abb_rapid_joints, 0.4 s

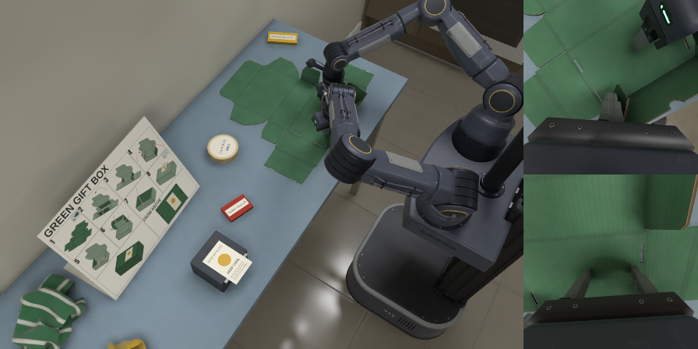R joints 3 65 35 75 -57 67 46, 554 -48 15, 0 0 -100, 5 -100 0, 74. L joints 23 53 52 104 -71 58 29, 489 90 53, 17 -13 -98, -56 -83 1, 0. Torso joints 517. Base. Camera 138 986 1284, 30 -44 -85, -83 -56 0
T_ROB_R: MoveAbsJ [3.1,64.7,35.2,74.7,-56.9,67.4,46.2], vmax, fine, tool0;
T_ROB_R: g_MoveTo 73.6;
T_ROB_L: MoveAbsJ [23.3,52.9,52.2,103.6,-71.2,57.8,29.0], vmax, fine, tool0;
T_ROB_L: g_MoveTo 0.0;
Set_torso [517.0];
Set_base [0.0,0.0,0.0];

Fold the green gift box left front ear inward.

T_ROB_R: MoveAbsJ [3.3,65.8,34.6,74.6,-57.5,66.4,46.2], vmax, fine, tool0;
T_ROB_R: g_MoveTo 73.3;
T_ROB_L: MoveAbsJ [19.5,54.4,50.5,104.4,-69.3,57.9,38.2], vmax, fine, tool0;
T_ROB_L: g_MoveTo 0.2;
Set_torso [515.7];
Set_base [0.0,0.1,0.0];
